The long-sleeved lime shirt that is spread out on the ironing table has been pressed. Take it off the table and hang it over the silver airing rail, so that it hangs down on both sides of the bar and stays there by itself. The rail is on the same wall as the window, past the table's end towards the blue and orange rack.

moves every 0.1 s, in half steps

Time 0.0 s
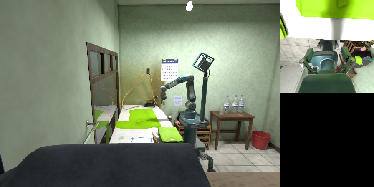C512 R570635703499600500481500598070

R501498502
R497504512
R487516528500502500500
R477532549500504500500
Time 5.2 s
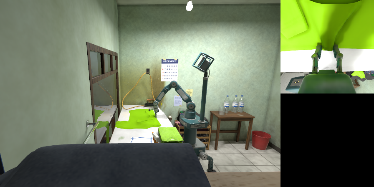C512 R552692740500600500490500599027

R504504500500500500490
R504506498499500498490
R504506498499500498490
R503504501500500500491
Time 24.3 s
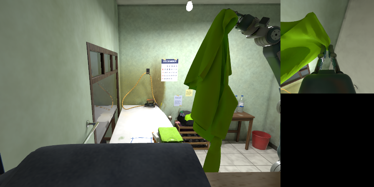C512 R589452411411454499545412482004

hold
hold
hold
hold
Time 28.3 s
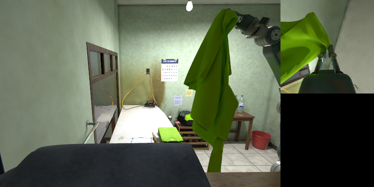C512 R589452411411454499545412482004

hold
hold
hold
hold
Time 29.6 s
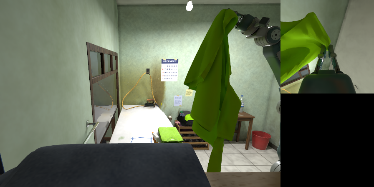C512 R589452411411454499545412482004

hold
hold
hold
hold
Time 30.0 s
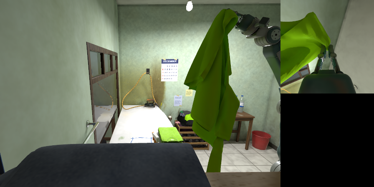C512 R589452411411454499545412482004

hold
hold
hold
hold
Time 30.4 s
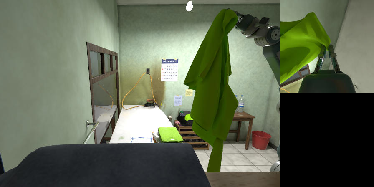C512 R589452411411454499545412482004

hold
hold
hold
hold
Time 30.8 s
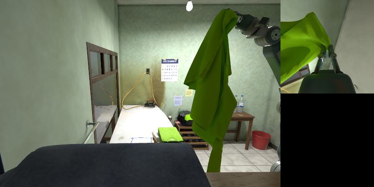C512 R589452411411454499545412482004

hold
hold
hold
hold
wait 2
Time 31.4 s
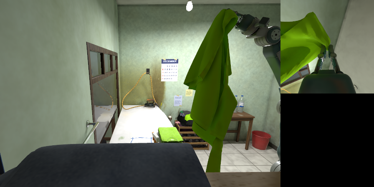C512 R589452411411454499545412482004

hold
hold
hold
hold
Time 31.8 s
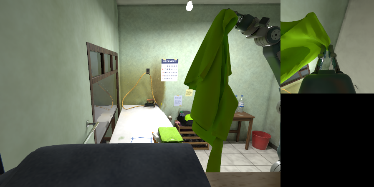C512 R589452411411454499545412482004

hold
hold
hold
hold
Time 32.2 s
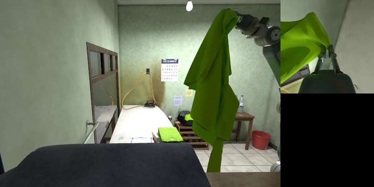C512 R589452411411454499545412482004

hold
hold
hold
hold
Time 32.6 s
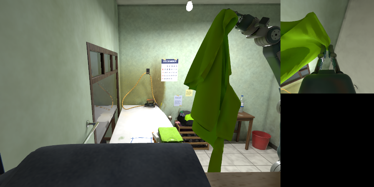C512 R589452411411454499545412482004

hold
B501499500
B507500500
B516500500
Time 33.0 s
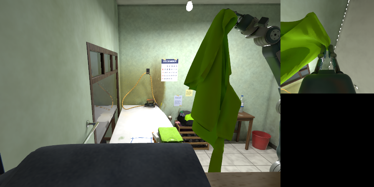C512 R588452411411454499545412482004

B527501500
B536501500
B544501500
B551501500
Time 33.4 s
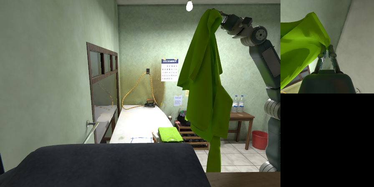C512 R571452411411454499545412482004

B557501499
B561501499
B565501500
B569501500
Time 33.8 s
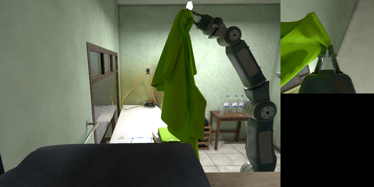C512 R544452410411454499545412482004

B570501500
B568501499
B567501499
B564501500
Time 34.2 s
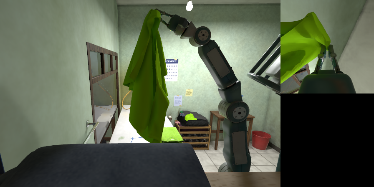C512 R514452409411455499545412482004

B559501500
B554501500
B548501500
B540501500
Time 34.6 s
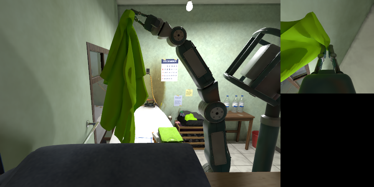C512 R491452409411455499545412482004

B531501499
B522501499
B513500500
hold
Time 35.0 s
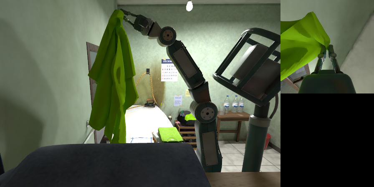C512 R483452408411454499545412482004

hold
hold
hold
hold
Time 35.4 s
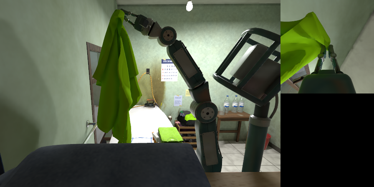C512 R483452409411454499545412482004

hold
hold
hold
hold
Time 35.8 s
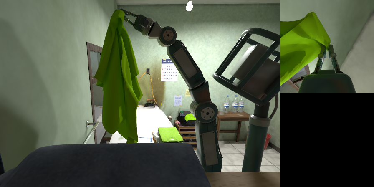C512 R483452409411454499545412482004

hold
hold
hold
hold
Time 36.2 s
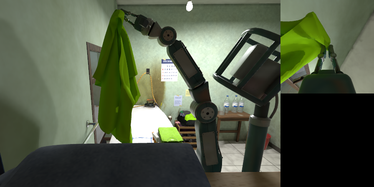C512 R483452409411454499545412482004

hold
hold
hold
hold
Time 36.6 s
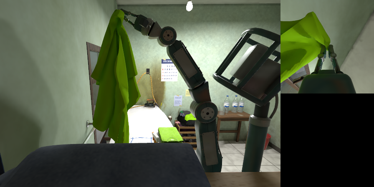C512 R483452409411454499545412482004

hold
hold
hold
hold
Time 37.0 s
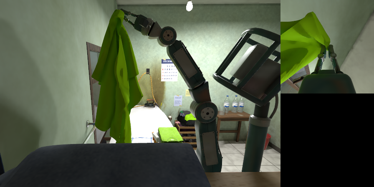C512 R483452409411454499545412482004

hold
hold
hold
hold
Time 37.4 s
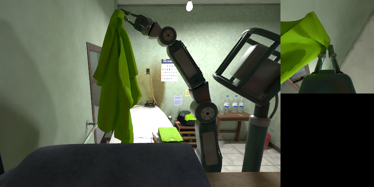C512 R483452409411454499545412482004

hold
hold
hold
hold
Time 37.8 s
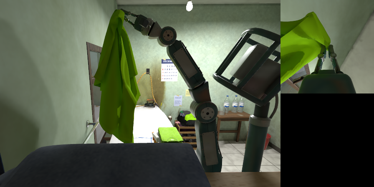C512 R483452409411454499545412482004

hold
hold
hold
hold
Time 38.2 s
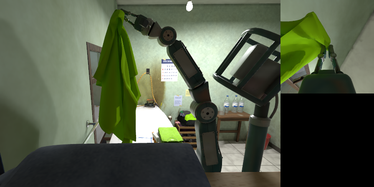C512 R483452409411454499545412482004

hold
hold
hold
hold
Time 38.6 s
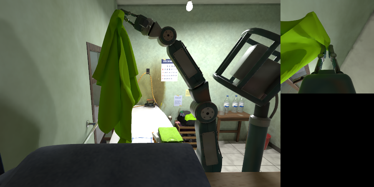C512 R483452409411454499545412482004

hold
hold
hold
hold
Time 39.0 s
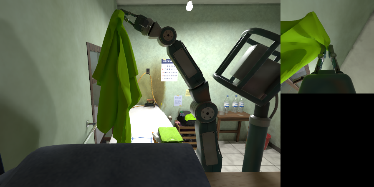C512 R483452409411454499545412482004

hold
hold
hold
hold
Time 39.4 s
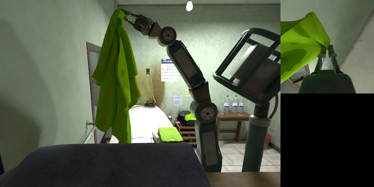C512 R483452409411454499545412482004

hold
hold
hold
hold
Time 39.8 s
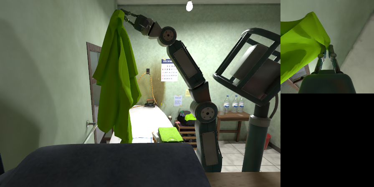C512 R483452409411454499545412482004

hold
hold
hold
R479498497501500506500
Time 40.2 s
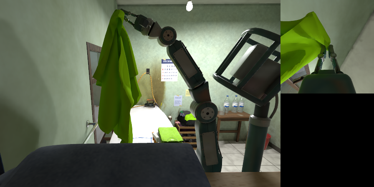C512 R483452409411454499545413482004

R452502492502500513500
R421508488503500516500
R410508484505500520500
R400514482504500518500
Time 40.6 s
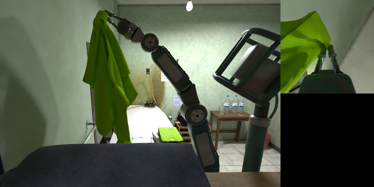C512 R465455405417444498555419480004

R405522484503498514500
R408538485502498504500
R416550488501498493500
R421558488501498488500
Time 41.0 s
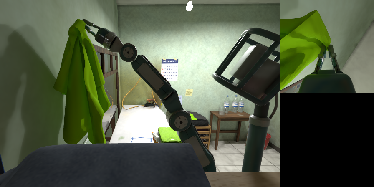C512 R445465402417445496555419480004

R422562487500498487500
R425566488500498487500
R426568489501498488500
R429568490501498488500
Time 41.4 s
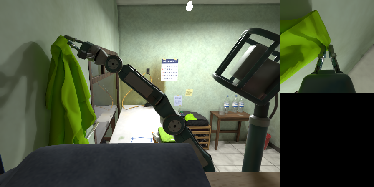C512 R428480399412453495547414480004

R431570491500498487500
R444558494501498488500
R458542496501500493500
R479520499500500496500
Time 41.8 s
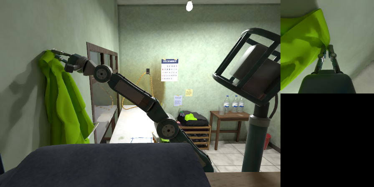C512 R417491397409460494541411480004

R496506500501500497490
hold
hold
hold
